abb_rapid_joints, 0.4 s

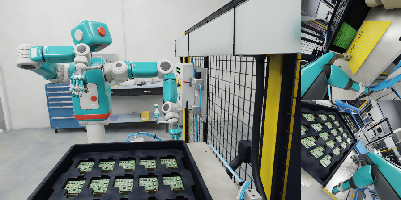R joints 112 11 -86 111 -104 96 -81, 297 48 269, 0 0 -100, 100 0 0, 63, tips 10 -8 81, 14 69 82, 3 70 83, -8 70 80, -19 69 68. L joints 48 99 -106 101 129 10 -44, 204 392 12, 3 9 -100, -100 0 -3, 63, tips 10 8 81, 15 -69 82, 4 -70 83, -6 -27 44, -14 -26 39. Torso joints 568. Camera 1040 283 389, -98 1 -21, 2 100 -3
T_ROB_R: MoveAbsJ [112.2,11.0,-86.4,111.1,-104.5,96.0,-81.0], vmax, fine, tool0;
T_ROB_R: g_MoveTo 63.4;
T_ROB_R: Set_thumb [9.8,-7.6,81.3];
T_ROB_R: Set_index [13.9,69.4,82.1];
T_ROB_R: Set_middle [2.6,69.8,82.7];
T_ROB_R: Set_ring [-8.3,70.1,80.3];
T_ROB_R: Set_little [-18.6,68.6,67.6];
T_ROB_L: MoveAbsJ [47.9,99.2,-105.7,101.5,128.6,10.4,-44.0], vmax, fine, tool0;
T_ROB_L: g_MoveTo 63.4;
T_ROB_L: Set_thumb [9.8,8.0,81.2];
T_ROB_L: Set_index [15.5,-69.4,82.2];
T_ROB_L: Set_middle [4.0,-70.1,82.7];
T_ROB_L: Set_ring [-6.4,-26.7,43.7];
T_ROB_L: Set_little [-14.4,-25.8,39.1];
Set_torso [568.4];

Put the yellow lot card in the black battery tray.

T_ROB_R: MoveAbsJ [112.2,10.9,-86.4,110.9,-104.4,95.9,-81.2], vmax, fine, tool0;
T_ROB_L: MoveAbsJ [48.4,98.0,-106.7,100.3,127.0,10.8,-42.2], vmax, fine, tool0;
T_ROB_L: Set_thumb [9.9,8.2,81.6];
T_ROB_L: Set_index [14.8,-69.1,82.2];
T_ROB_L: Set_middle [4.0,-70.2,82.6];
T_ROB_L: Set_ring [-6.4,-26.1,43.1];
T_ROB_L: Set_little [-14.3,-25.8,38.8];
